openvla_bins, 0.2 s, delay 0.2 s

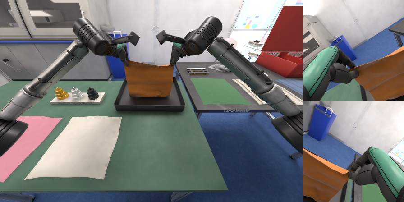R 99 -181 472, -10 39 91, 1 -92 40, 0, tips 15 38 125, 18 48 125, 7 45 63, -10 43 56, -22 42 51. L -116 -180 474, 10 39 91, 0 92 -39, 0, tips 15 -40 125, 17 -51 125, 7 -45 63, -10 -43 56, -22 -42 51. Base. Head 0 28. Camera 395, 0 -75 -66

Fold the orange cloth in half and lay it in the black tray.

128 146 125 119 129 127 0 128 128 128 128 128 128 128 128 128 128 128 128 128 128 128 128 146 126 118 128 128 0 128 128 128 128 128 128 128 128 128 128 128 128 128 128 128 128 128 128 128 128
